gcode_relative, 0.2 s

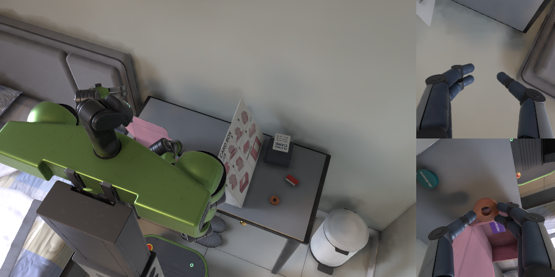R 420 45 124, 5 4 -100, -95 30 -3, 32, tips 0 -25 145, 12 27 147, -12 22 146. L 533 337 388, 80 -33 -50, 10 90 -43, 40, tips 0 29 145, 12 -28 147, -12 -28 146. Base. Camera -331 -396 1633, 51 19 -84, 36 -93 1

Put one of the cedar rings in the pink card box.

T1 G91 G1 X-10.8 Y50.4 Z9.4 A-0.1 B0.2 C6.2 S17.2
T2 G91 G1 X0.2 Y0.3 Z-0.2 A0.0 B0.0 C0.0 S39.6
